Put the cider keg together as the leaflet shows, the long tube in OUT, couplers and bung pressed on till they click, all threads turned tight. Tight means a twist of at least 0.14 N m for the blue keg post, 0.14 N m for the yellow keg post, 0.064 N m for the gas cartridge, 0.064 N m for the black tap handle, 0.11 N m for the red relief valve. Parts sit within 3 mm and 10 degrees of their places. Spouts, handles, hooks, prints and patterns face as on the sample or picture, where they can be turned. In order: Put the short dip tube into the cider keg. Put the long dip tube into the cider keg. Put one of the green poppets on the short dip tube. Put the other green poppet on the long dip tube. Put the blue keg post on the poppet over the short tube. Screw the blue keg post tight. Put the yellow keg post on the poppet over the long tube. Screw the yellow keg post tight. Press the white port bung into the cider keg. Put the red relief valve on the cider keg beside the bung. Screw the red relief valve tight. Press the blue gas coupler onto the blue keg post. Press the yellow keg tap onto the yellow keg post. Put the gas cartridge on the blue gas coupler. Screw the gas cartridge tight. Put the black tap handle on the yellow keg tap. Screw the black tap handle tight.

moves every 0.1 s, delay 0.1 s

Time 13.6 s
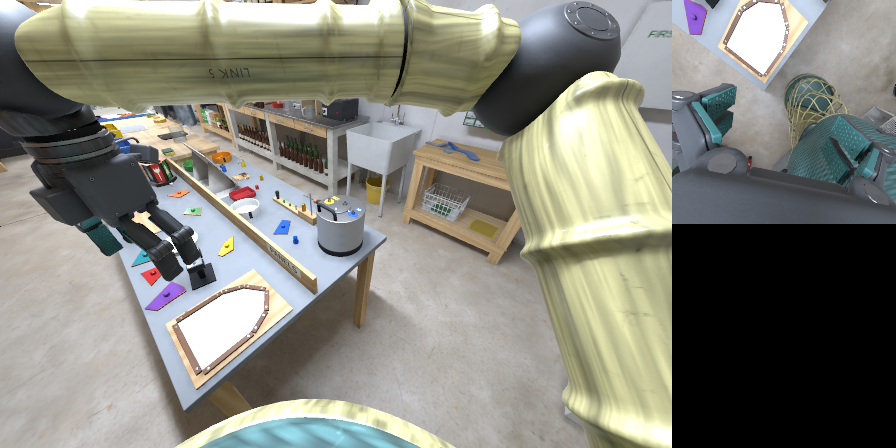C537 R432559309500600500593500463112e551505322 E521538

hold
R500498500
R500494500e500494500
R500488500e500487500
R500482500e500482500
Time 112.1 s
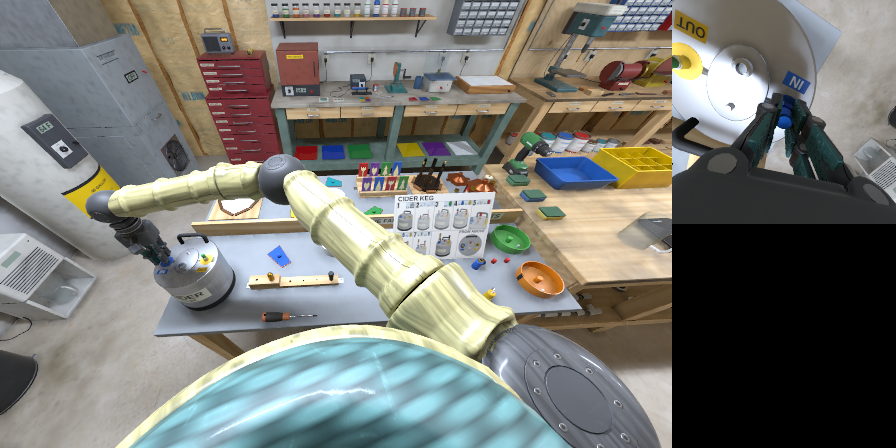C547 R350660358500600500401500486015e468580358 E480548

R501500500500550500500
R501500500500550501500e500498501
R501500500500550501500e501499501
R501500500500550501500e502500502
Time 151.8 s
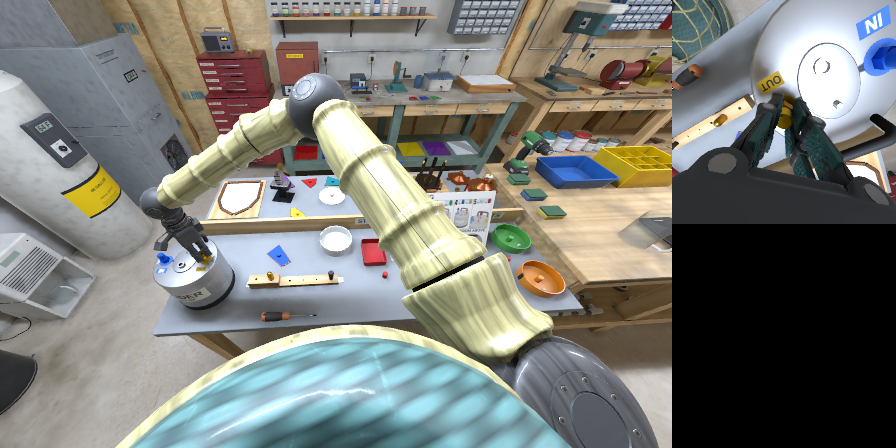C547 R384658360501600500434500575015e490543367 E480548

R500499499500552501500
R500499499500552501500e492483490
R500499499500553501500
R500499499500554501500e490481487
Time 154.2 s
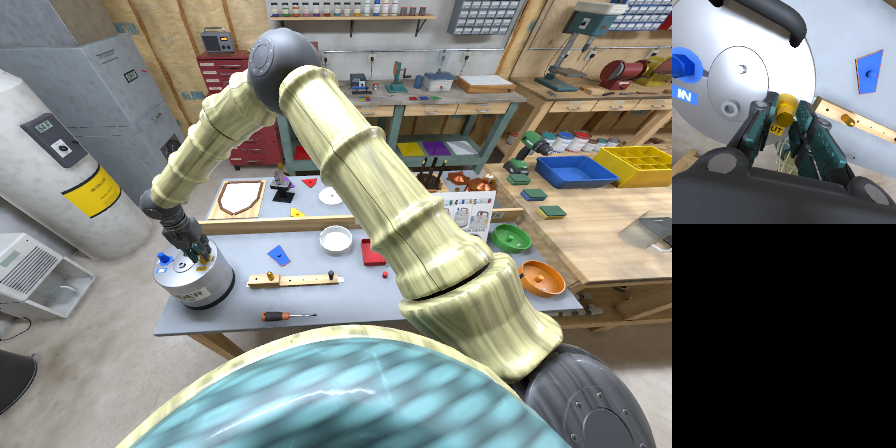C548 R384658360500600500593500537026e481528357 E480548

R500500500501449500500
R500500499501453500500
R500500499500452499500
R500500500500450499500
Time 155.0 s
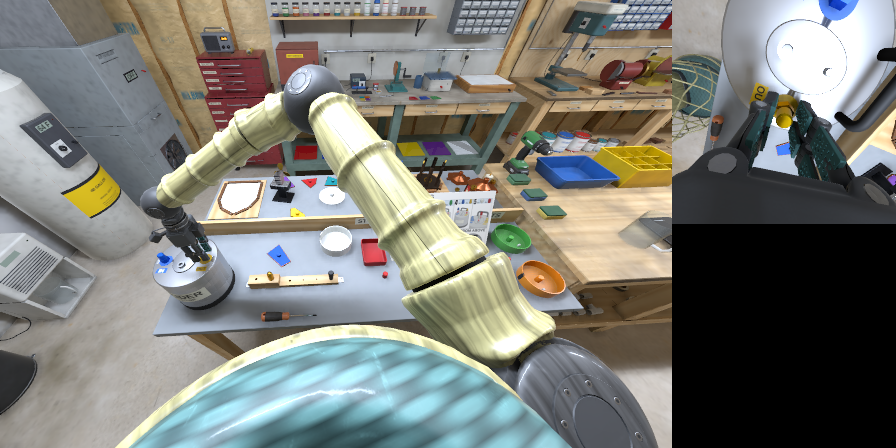C548 R384658360500600500472500596026e488540365 E480548

R500500500500449499500e507516508
R500500500500448499500
R500501500501449500500e506515507
R500500499501448500500
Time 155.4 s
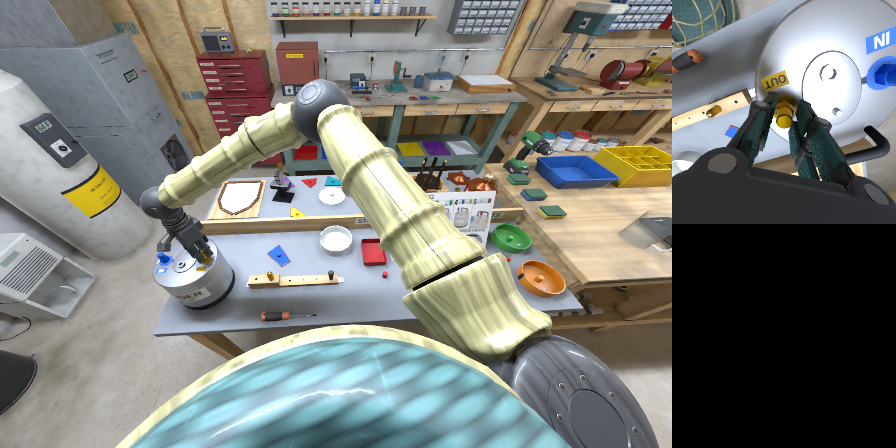C548 R384658360500600500412500548026e491546369 E480548

R500500500500448500500e505512505
R500500500500448500500e505513505
R500500500500449499500e506514505
R500499500500449499500
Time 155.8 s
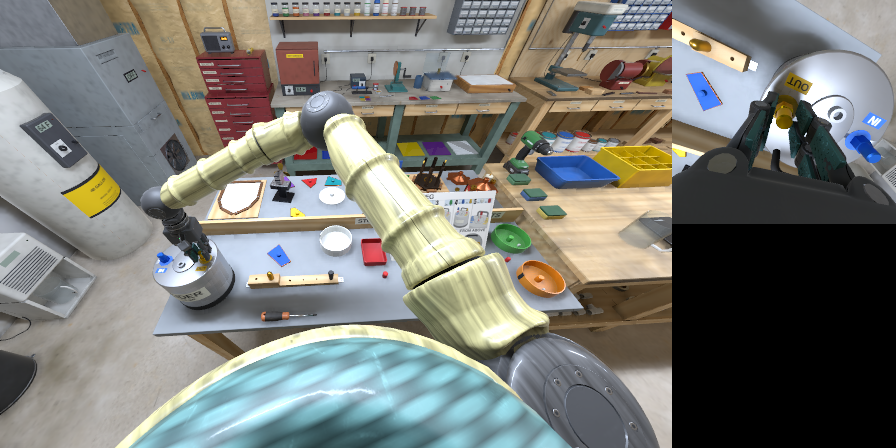C547 R384658360500600500404500471026e494552372 E480548

R500500499501449500500e503508503
R500500499501448500500e505511504
R500500500500449500484
R500501501500462500500
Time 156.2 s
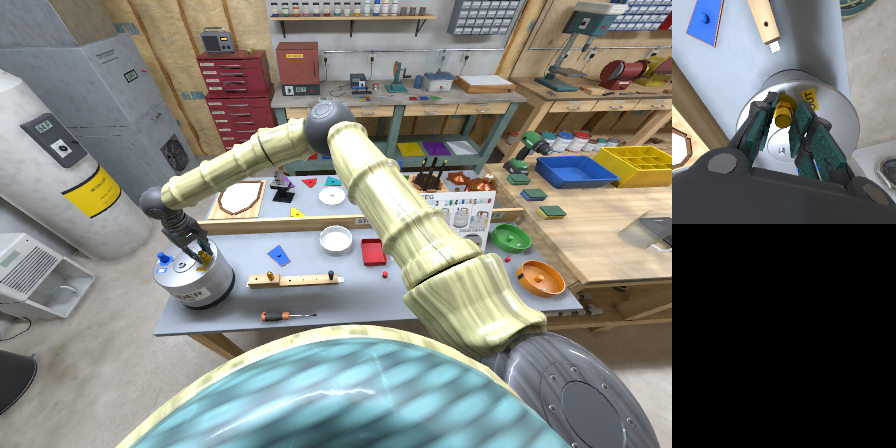C547 R384658360500600501453501412026e496557373 E480548

R500500500500480500500
R500500499500493499500e502504501
hold
R500500499500500500494
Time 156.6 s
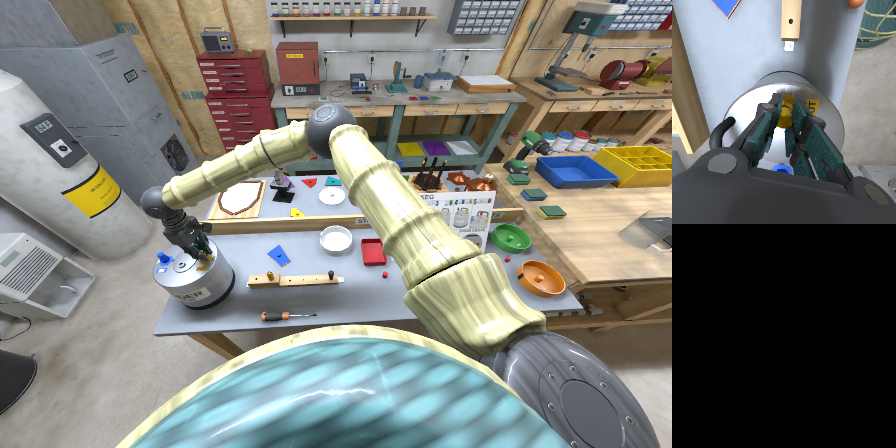C548 R384658360500600500479500402015e497559374 E480548

hold
R500500499500501500500
R500500499500516500500e495488496
R500500499500537500500
R500500499500549500500e494486495
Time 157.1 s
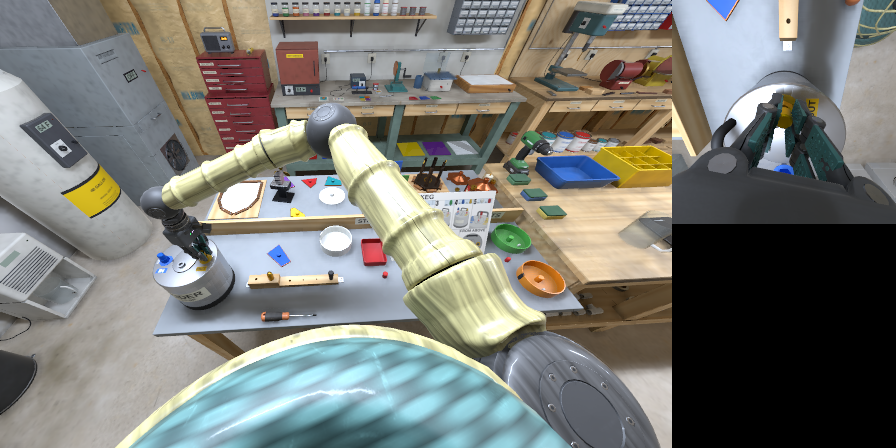C548 R384658360500600500470500405015e496557373 E480548

R500500499500551500500
R500500499500552501500e496489496
R500500499500552501500
R500500499500552501500e496489496
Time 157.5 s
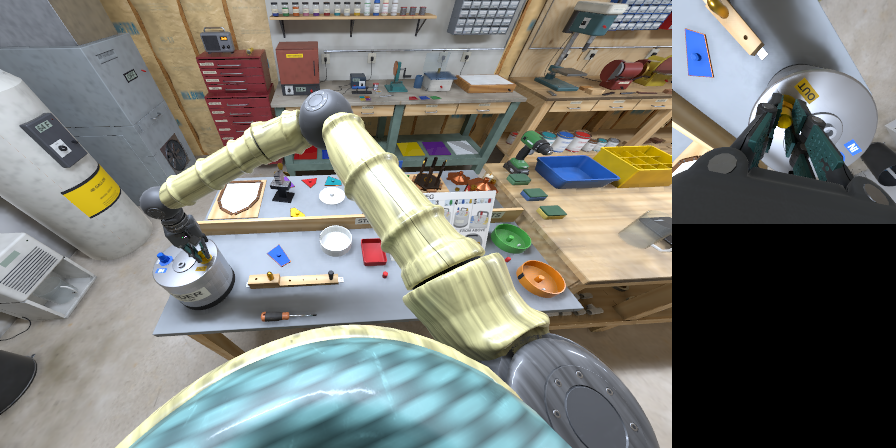C547 R384658360500600500412500452015e493551371 E480548

R500500499500551501500
R500500499500551501500e494487494
R500500499500552501500
R500500499500552501500e494486493
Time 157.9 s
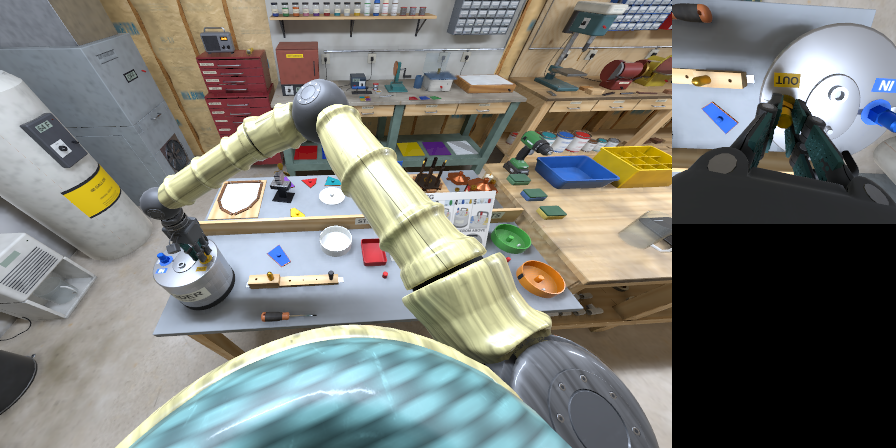C547 R384658360501600500404500529015e491545368 E480548

R500500499500551501500
R500500499500552501500e493484491
R500500499500553501500
R500500499500554501500e491483489
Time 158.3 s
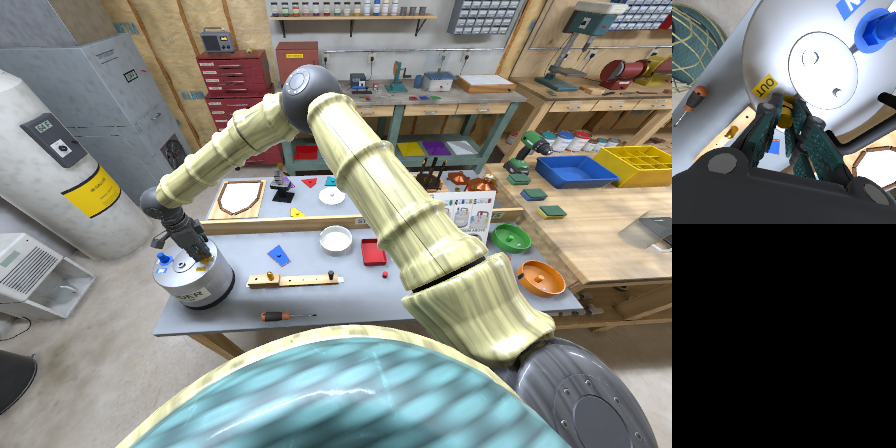C547 R384658361501600500463500593015e486537363 E480548

R500500499500554501500
R500500499500554501500e489481486
R500500499500554501500
R500500499500554501500e486481482
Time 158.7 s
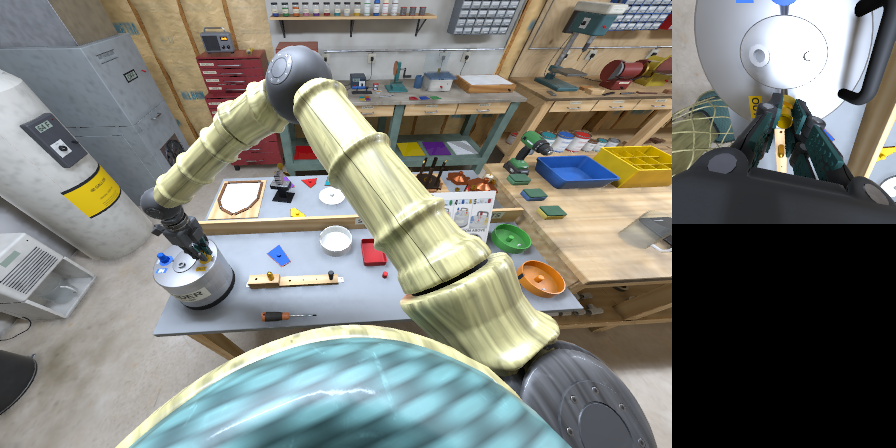C547 R384659361500600500544500590015e481529357 E480548

R500500499500554501500e486482481
R500500499500554500500
R500500499500555500500e483483478
R500500498500555501500
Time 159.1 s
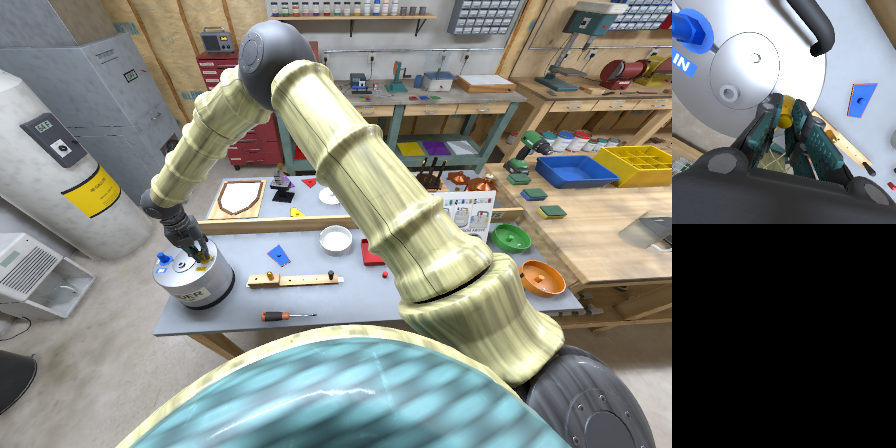C548 R384658361500600500596500529015e474521348 E480548

R500500499500554501500e482484475
R500500499500553500500
R500500499500550500500e490493486
R500500499500546500511e499499498
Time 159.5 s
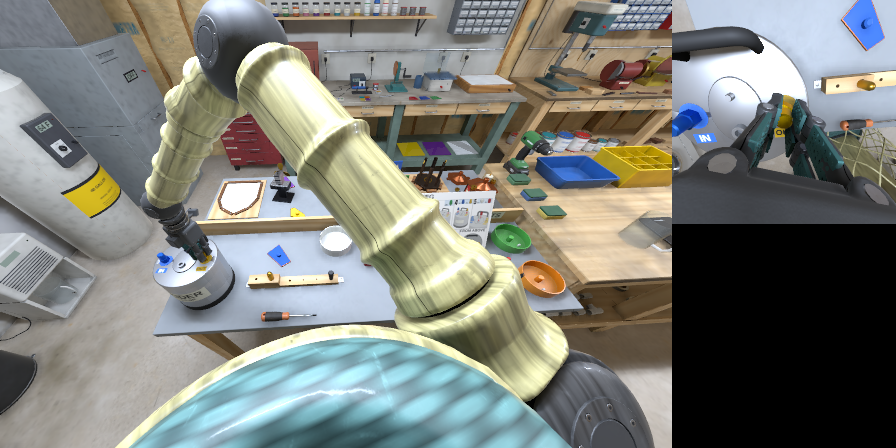C547 R384658361500600500590500457015e468516340 E480548

R500500499500533501500e501501502
R500500499500516501500e503502505
R500499499500491500500e512508517
R500500500500465500500e518514525
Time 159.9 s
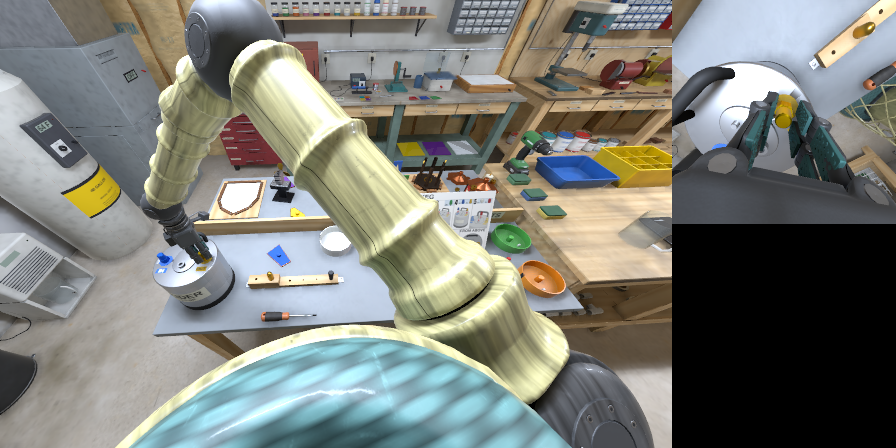C547 R384659360500600500559500419026e468516340 E480548

R500500501500451500500e519516525
R500500501501447500500e518517524
R500500500501446499500
R500500499500445499500e516519521
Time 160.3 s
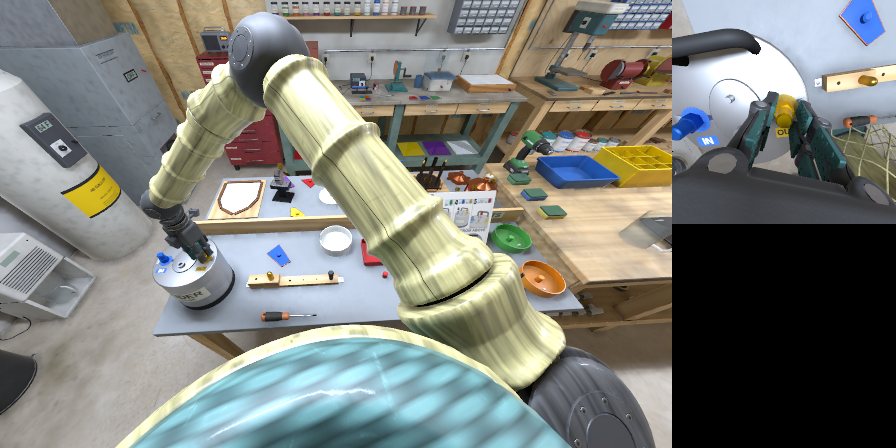C548 R384658360500600500596500472026e476523350 E480548

R500500499500445500500e517520521
R500500501500446500500
R500500501500449500500e512519516
R500500499501452500500
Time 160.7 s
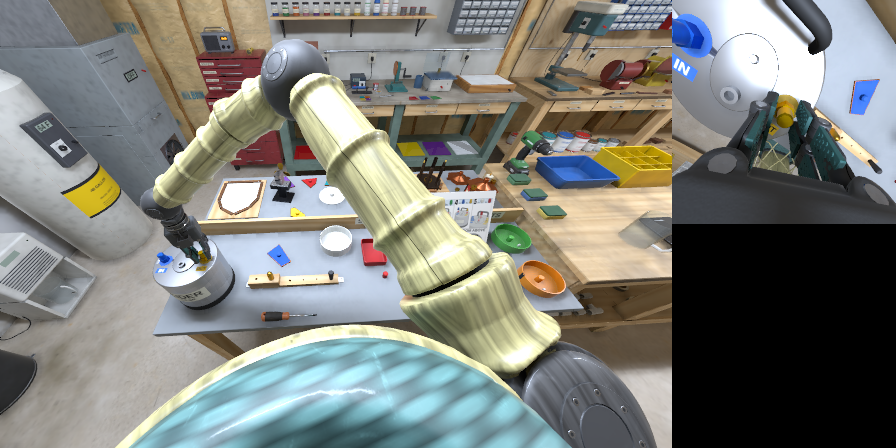C548 R384658360500600500585500553026e483531359 E480548

R500500499501453500500
R500500499500451499500
R500500500500448499500
R500500501500447500500e509516510
